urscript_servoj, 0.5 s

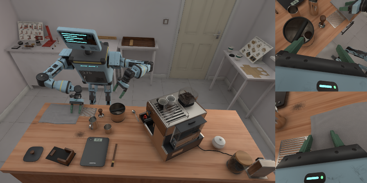R joints 109 22 -107 115 -152 84 104, 541 -54 23, 79 0 -61, 1 -100 0, 60. L joints 66 87 -29 128 -76 63 -16, 428 313 173, 43 -49 -76, -80 -60 -7, 110. Torso joints 444. Base. Camera 1412 505 1075, -75 -1 -66, -4 100 3
servoj([1.9098, 0.3869, -1.8674, 2.0038, -2.6610, 1.4658, 1.8194]) # right
rq_move(116) # right
servoj([1.1598, 1.5270, -0.5107, 2.2265, -1.3221, 1.0954, -0.2742]) # left
rq_move(0) # left
set_torso([0.444])
set_base([0.000, 0.000, 0.0000])

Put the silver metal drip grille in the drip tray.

servoj([1.9007, 0.3877, -1.8688, 1.9975, -2.6671, 1.4574, 1.8219]) # right
servoj([1.1603, 1.5249, -0.5105, 2.2251, -1.3230, 1.0972, -0.2741]) # left
set_base([0.000, 0.000, 0.0002])
